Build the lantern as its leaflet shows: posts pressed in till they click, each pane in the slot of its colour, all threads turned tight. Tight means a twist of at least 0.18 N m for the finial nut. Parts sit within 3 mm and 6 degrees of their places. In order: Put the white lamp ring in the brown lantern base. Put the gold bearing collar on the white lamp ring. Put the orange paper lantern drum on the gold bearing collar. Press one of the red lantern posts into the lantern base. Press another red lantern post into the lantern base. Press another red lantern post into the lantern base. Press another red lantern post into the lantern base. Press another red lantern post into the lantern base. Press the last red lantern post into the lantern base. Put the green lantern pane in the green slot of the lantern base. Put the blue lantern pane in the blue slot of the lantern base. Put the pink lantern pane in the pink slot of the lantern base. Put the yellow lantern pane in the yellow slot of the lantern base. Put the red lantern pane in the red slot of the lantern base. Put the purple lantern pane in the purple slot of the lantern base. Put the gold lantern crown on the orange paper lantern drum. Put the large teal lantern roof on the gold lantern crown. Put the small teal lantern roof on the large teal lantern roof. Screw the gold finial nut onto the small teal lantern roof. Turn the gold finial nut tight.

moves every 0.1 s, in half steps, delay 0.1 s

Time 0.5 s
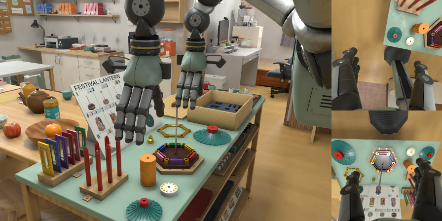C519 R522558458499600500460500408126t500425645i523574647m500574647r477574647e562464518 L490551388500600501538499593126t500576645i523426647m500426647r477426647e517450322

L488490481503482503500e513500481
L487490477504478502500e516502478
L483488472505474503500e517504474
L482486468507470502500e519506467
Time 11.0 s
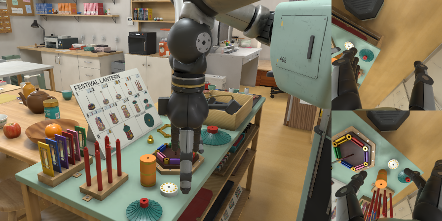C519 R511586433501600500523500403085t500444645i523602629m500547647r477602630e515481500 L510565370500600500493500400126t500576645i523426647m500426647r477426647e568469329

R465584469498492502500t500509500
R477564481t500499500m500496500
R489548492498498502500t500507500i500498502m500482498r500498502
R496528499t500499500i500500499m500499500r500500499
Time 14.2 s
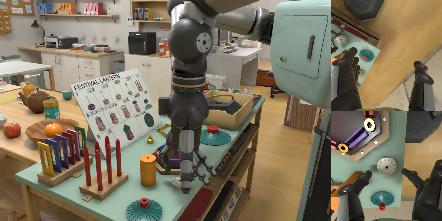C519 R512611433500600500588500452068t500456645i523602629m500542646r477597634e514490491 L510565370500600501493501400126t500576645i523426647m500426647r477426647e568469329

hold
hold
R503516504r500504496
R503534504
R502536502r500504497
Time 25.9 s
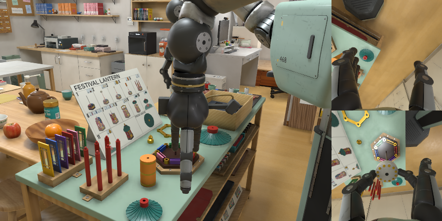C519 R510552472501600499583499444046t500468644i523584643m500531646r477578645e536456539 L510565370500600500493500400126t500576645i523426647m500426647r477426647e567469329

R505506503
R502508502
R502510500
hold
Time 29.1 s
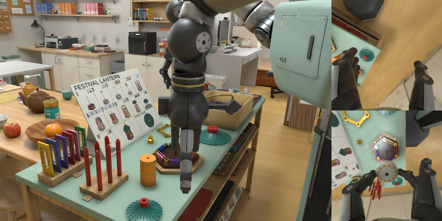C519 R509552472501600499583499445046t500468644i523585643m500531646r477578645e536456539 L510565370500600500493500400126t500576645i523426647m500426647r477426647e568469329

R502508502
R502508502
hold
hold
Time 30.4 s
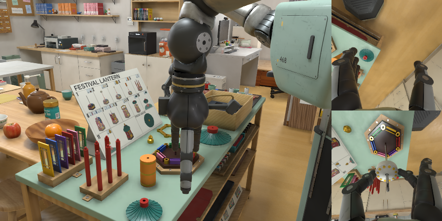C519 R510566472485596477584499445046t500468644i523585643m500531646r477578645e540475561 L510565370500600501493501400126t500576645i523426647m500426647r477426647e568469329

R505580503484500512500e517610548
R502572502e501578518
R502550500e492546501
R504526499
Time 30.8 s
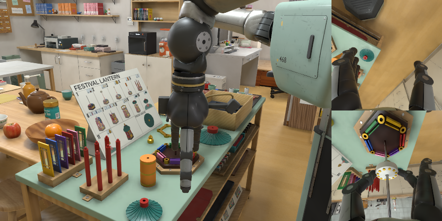C519 R510584472473587458584499445045t500468644i523585643m500530646r477578645e544497572 L510565371500600500493500400126t500576645i523426647m500426647r477426647e567469329

hold
R502502502
hold
hold
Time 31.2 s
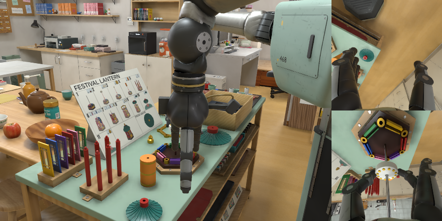C519 R510588472473586458584499445045t500468644i523585643m500531646r477578645e543499573 L510565370500600500493500400126t500576645i523426647m500426647r477426647e567469329

hold
R502504500
R502516500
R502538502
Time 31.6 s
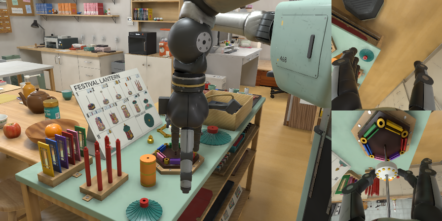C519 R510589472473587458584499445045t500468644i523585643m500531646r477578645e543500572 L510565370500600500493500400126t500576645i523426647m500426647r477426647e567469329

R504560501
R502576502e489550493 Le496504503
R504580501
R504570501
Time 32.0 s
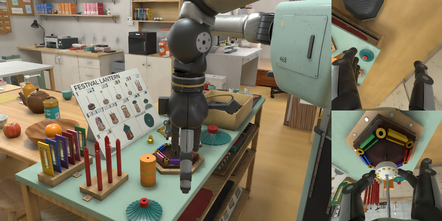C519 R510600472473587458584499445045t500468644i523585643m500531646r477578645e541506571 L510565370500600500493500400126t500576645i523426647m500426647r477426647e567469329

R504554501
R504532501
R504516501
hold
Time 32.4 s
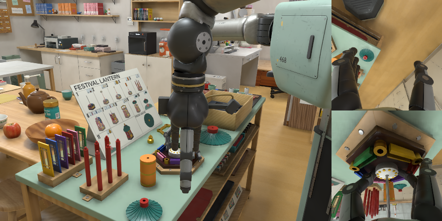C519 R510612472473586458584499445046t500468645i523585642m500531646r477578645e540513570 L510565371500600500493500400126t500576645i523426647m500426647r477426647e567469329

R502504502
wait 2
R502502502500502500500t500510498i500502499m500484496
Rt500499500i500501500m500499500
Rm500500501
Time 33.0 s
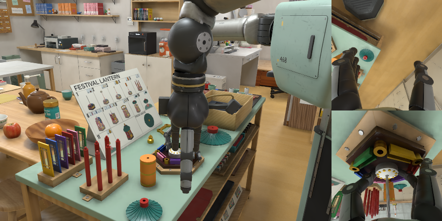C519 R510612472472586458584500445046t500468645i523585642m500532646r477578645e540514570 L510565370500600500493500400126t500576645i523426647m500426647r477426647e567469329

Rt500499500m500500501
Rt500499500i500499500m500499500
Rt500499500i500500501m500500499r500502499
Rt500495500i500502499m500504499r500504498
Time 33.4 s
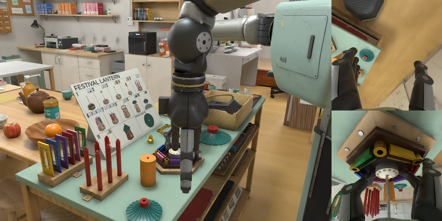C519 R510613472472586458583500445050t500466644i523585642m500533647r477578645e540514570 L510565371500600500493500400126t500576645i523426647m500426647r477426647e567469329

Rt500491500i500510493m500507499r500514492
Rt500490501i500508494m500507500r500517490
Rt500490500i500512491m500504500
R502500500t500492500r500509494
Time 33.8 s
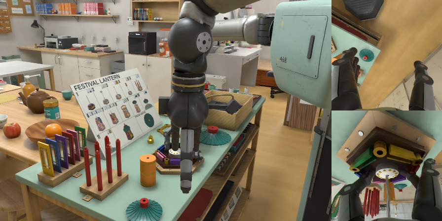C519 R510613473472586458583500445059t500462644i523590640m500538646r477589639e540514570 L510565370500600500493500400126t500576645i523426647m500426647r477426647e567469329

R502498502t500493500r500507494
R505494503m500502501r500507495
R507484507t500496501i500504496
R510474511m500502501
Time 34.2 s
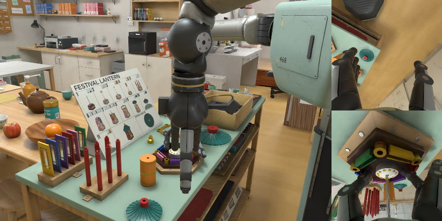C519 R510612473473586458583500445066t500456645i523599632m500540647r477601630e540514570 L510565370500600500493500400126t500576645i523426647m500426647r477426647e567469329

R512464514t500502500m500495499
R515456520t500509499i500501499m500488498r500497502
R517450522t500517498i500499501m500478496r500495504
R517448522t500501500i500504496m500502500r500501499
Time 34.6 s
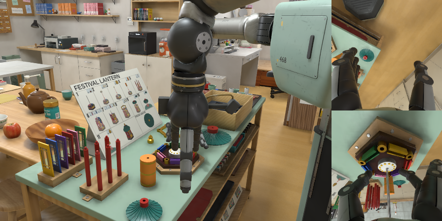C519 R513604477472586458583500445057t500459645i523598633m500533646r477601631e546511575 L510565371500600500493500400126t500576645i523426647m500426647r477426647e567469329

R516448530504500497500t500499500m500504501
R514454542509500493500t500500501m500505502
R505468564520498485500t500506501m500496501e511470505
R493486582531496477500t500510500m500496500e484466490
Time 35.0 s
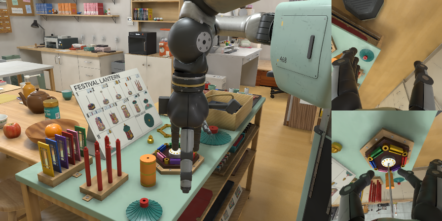C519 R516594485475589462583499445053t500462645i523598633m500532646r477602629e555507581 L510565371500600500493500400126t500576645i523426647m500426647r477426647e567469329

R486498599540496472500t500511500m500495500e464464477
R481504610544496471500t500505500m500495500
R480504618539496474500t500505500m500495500
R483504622530496482500t500505499i500504496m500493499r500499501
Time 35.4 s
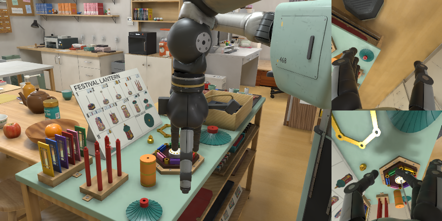C519 R512594508494599489585499447037t500471645i523598633m500526647r477603629e551500578 L510565370500600500493500400126t500576645i523426647m500426647r477426647e567469329

R484506628517496490500t500501500i500505496m500499500r500501500
R482508630508494497500t500504499m500495499r500499500
R482508628502494500500t500501500m500501500r500500499e554514527
R476508627502492500500
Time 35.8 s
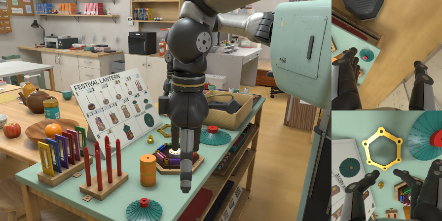C519 R507595536501600499587499450030t500475645i523600631m500522646r477601630e558502582 L510565371500600500493500400126t500576645i523426647m500426647r477426647e568469329

R471510623502492502500m500502501r500502498
R467512622500492502500t500499500r500502498
R456512617496490503500
R445514611491488507500
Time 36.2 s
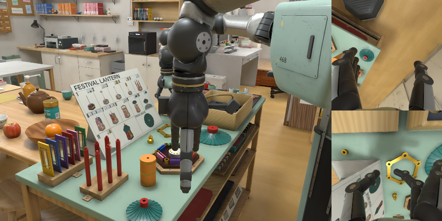C519 R499598563501600497590498456031t500475645i523602630m500524647r477598633e566505586 L510565371500600500493500400126t500576645i523426647m500426647r477426647e567469329

R431516595483492510500r500502498
R418518576480496513500r500505496
R417522552480500513500
R426526531483502510500
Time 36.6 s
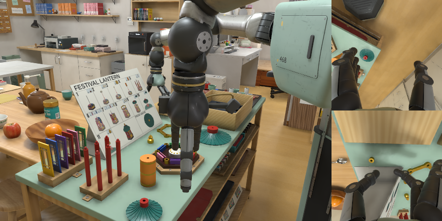C519 R483602582495598483592499461032t500474645i523602630m500524647r477598633e558505583 L510565371500600500493500400126t500576645i523426647m500426647r477426647e567469329

R448528516489502508500
R473526506495502505500r500502498
R490518501
R498510498500502502500
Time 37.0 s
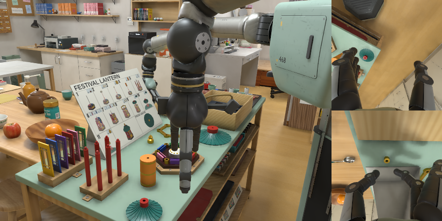C519 R473608584491597476592498460032t500474645i523602630m500524647r477601630e546509575 L510565371500600500493500400126t500576645i523426647m500426647r477426647e568469329

Rr500503498
hold
Rr500502498
hold
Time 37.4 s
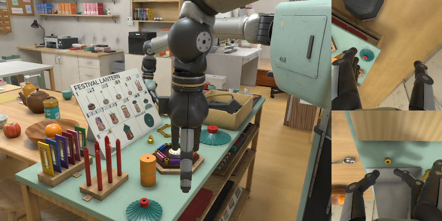C519 R472609584490596476591499459032t500474645i523602630m500524647r477602629e545510574 L510565371500600500493500400126t500576645i523426647m500426647r477426647e568469329

hold
hold
R504496497
R503496495
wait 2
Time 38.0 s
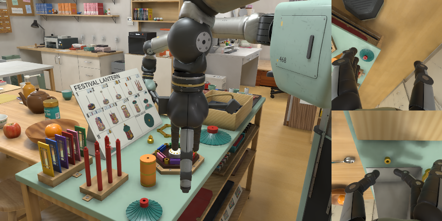C519 R472609584490596476591499459032t500474645i523602630m500524647r477603629e545510575 L510565371500600500493500400126t500576645i523426647m500426647r477426647e568469329

hold
R504508499
R506520499502500502500
R508532499
R508536499
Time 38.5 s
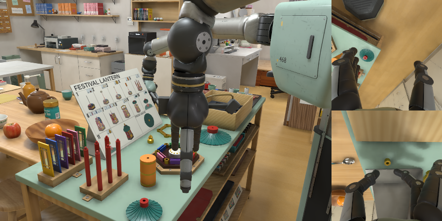C519 R472612584490597476591500459032t500474645i523602630m500524647r477603629e546511575 L510565371500600500493500400126t500576645i523426647m500426647r477426647e568469329

R506528499
R504520499
R502514498
R502510498
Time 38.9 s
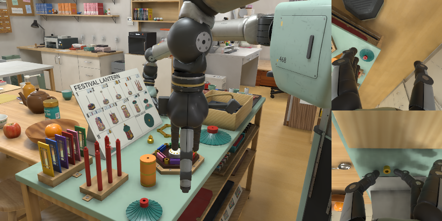C519 R473619584490597476591500459032t500474645i523602630m500524647r477603629e545514574 L510565371500600500493500400126t500576645i523426647m500426647r477426647e568469329

hold
Rt500500501
hold
hold
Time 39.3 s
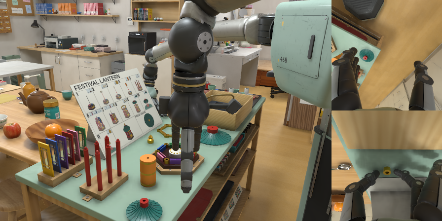C519 R473619584489597476591500459032t500474644i523602630m500524646r477603629e545515574 L510565370500600500493500400126t500576645i523426647m500426647r477426647e567469329

R504504497t500500501m500498500
R504502497t500504500m500495500
R504500497
Rt500504500m500495500
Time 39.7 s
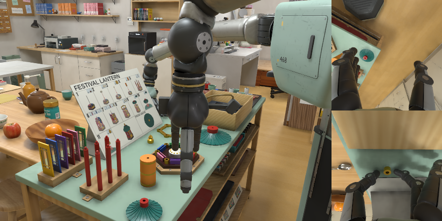C519 R473619584489597477591501459030t500475645i523602630m500523647r477603629e545515574 L510565371500600500493500400126t500576645i523426647m500426647r477426647e567469329

Rt500504500m500495500
Rt500504500m500495500
R506498497t500504500m500495500
R506492499t500504500m500495500
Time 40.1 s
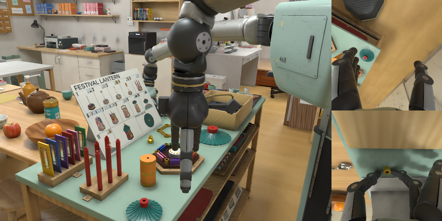C519 R473619584489597477591501459021t500478645i523602630m500517647r477603629e545514574 L510565371500600500493500400126t500576645i523426647m500426647r477426647e568469329

R504480499t500504500m500495500
R506466497t500504500m500495500
R521448493500496500500t500505500m500495500
R543436488500490500500m500495500
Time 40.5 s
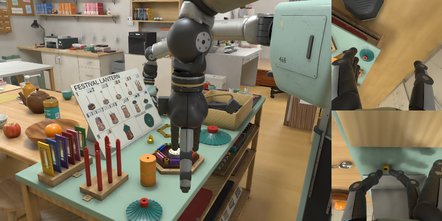C519 R473616584489597476591500459011t500483645i523602630m500512647r477603629e546512575 L510565371500600500493500400126t500576645i523426647m500426647r477426647e568469329

R563432473500486500500t500505500m500494500
R576432455498486500500t500505500
R571430429498490500500t500505500
R558428407t500505500
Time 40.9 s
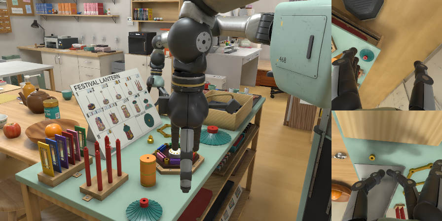C519 R485602579491597476595501467001t500488645i523602630m500506647r477603629e563507585 L510565371500600500493500400126t500576645i523426647m500426647r477426647e568469329

R541428391500502498500t500505500
R530432385500506498500t500501500m500497499
R521434380498506498500t500503498i500499501m500493497r500497503
R515434379498506498500t500503498i500497502r500494505
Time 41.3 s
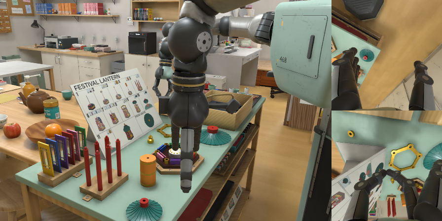C519 R496586558490597476594502467000t500491645i523602630m500506647r477603629e575508589 L510565371500600500493500400126t500576645i523426647m500426647r477426647e567469329

R511434379i500496503r500494505
R509436378500504498500i500497503e451468483
R507438376i500494504r500495504e440456476
R505436376498502498500i500494504r500495504
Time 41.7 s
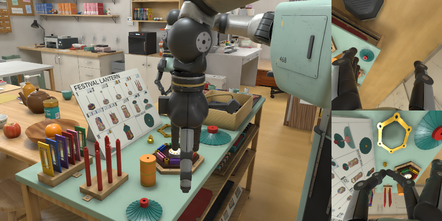C519 R499573532490597477593501463000t500491645i523598633m500505647r477597634e569504587 L510565371500600500493500400126t500576645i523426647m500426647r477426647e567469329

R505438376498502498500i500496503e430444461
R502438374498502500500t500503499i500497502m500495498r500498501e430422449
R503444376500502500500e431418441
R505452380500504500500t500502499e432432435
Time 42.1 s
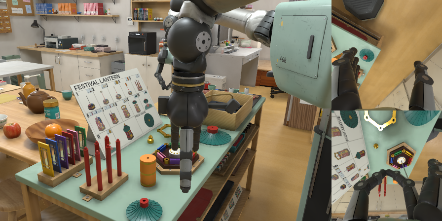C519 R500559505489597477592501462000t500491645i523593637m500505647r477593637e555490579 L510565371500600500493500400126t500576645i523426647m500426647r477426647e567469329

R508462386r500499501e436446432
R514470397498502498500e447456437
R522482424
R525490450498502500500
